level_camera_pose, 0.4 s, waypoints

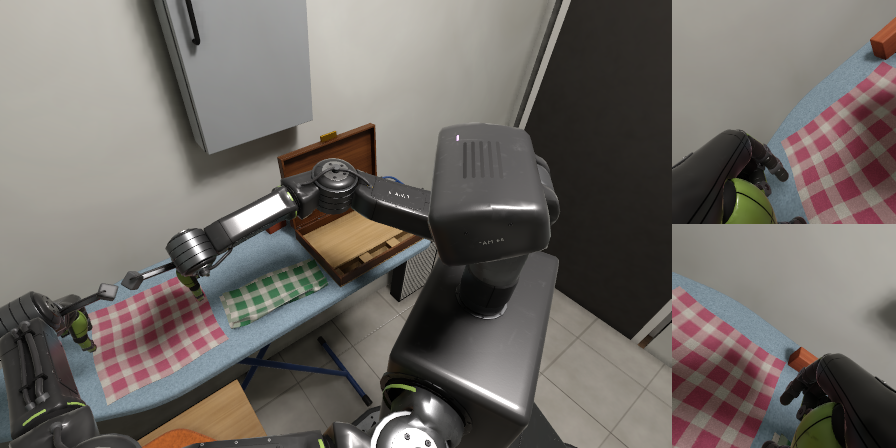R -315 649 509, 0 100 0, -55 0 84, 24, tips 15 20 124, 15 74 125, 6 44 74, -10 40 66, -22 39 59. L -492 650 393, -1 100 -1, 55 0 -84, 24, tips 15 -20 124, 15 -74 126, 7 -44 74, -10 -40 66, -21 -40 59. Base. Camera 1626, -1 67 74, 100 1 0
R421662377500600500445500584024t500500500i500500500m500500500r500500500l500500500 L377662348499600499555500416024t500500500i500500500m500500500r500500500l500500500 B500500500

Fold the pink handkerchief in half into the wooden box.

R416678384500600499445500583024i499499500m500500499r500500499 L372678355499600499555500416024
